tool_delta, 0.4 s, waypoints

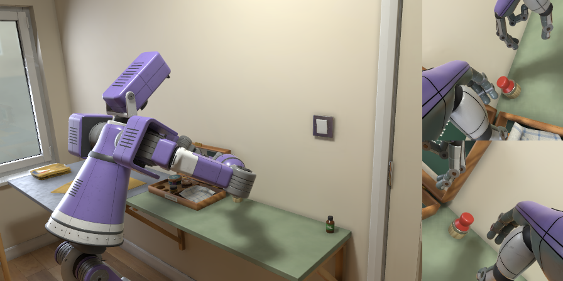R 79 618 1526, 16 98 15, 52 -21 83, 48, tips 15 15 125, 24 78 125, 7 78 126, -10 41 66. L -32 608 1650, 12 98 14, -99 12 0, 46, tips 15 -16 124, 24 -77 125, 6 -77 125, -10 -40 66. Base. Camera 730, -2 24 97, 100 6 0

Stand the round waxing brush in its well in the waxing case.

R369498506499500520501t500500500i500500500m500501500r500500500 L515393523505496508499t500500500i500500500m500500500r500500499
